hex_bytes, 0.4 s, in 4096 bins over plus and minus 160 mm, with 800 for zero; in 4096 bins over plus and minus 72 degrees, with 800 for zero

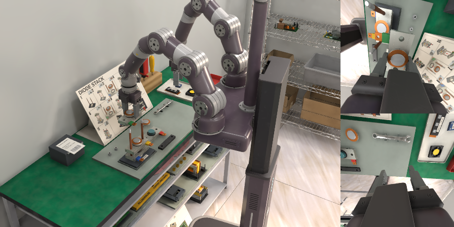R 39 1121 2018, 0 100 1, 30 -1 95, 63. L -183 1119 1699, 2 100 -1, -84 2 54, 51. Base. Camera 1324, 0 55 83, 100 0 0

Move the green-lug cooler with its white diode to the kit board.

800804801800800800554684A40BE38008008008F2800800800
